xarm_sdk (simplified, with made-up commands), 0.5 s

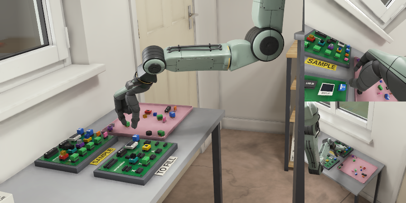R 426 333 83, 3 0 -100, 100 8 3, 16, tips 19 32 148, 20 81 150, 8 52 87, -13 49 79. Camera -623 1045 576, 75 -58 -32, -64 -77 -9
arm.set_servo_cartesian([426.4, 333.5, 83.2, 178.5, -0.1, 94.9])
arm.set_gripper_position(118)
arm.move_thumb(19.0, 31.8, 148.4)
arm.move_index(20.1, 81.2, 149.8)
arm.move_middle(8.4, 52.5, 87.3)
arm.move_ring(-13.3, 48.6, 78.7)

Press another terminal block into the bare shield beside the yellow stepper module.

arm.set_servo_cartesian([540.9, 258.8, 69.4, 178.1, 0.0, 84.1])
arm.set_gripper_position(114)
arm.move_thumb(19.1, 31.7, 148.9)
arm.move_index(19.8, 80.9, 149.7)
arm.move_middle(7.4, 52.3, 89.8)
arm.move_ring(-13.3, 48.4, 79.4)
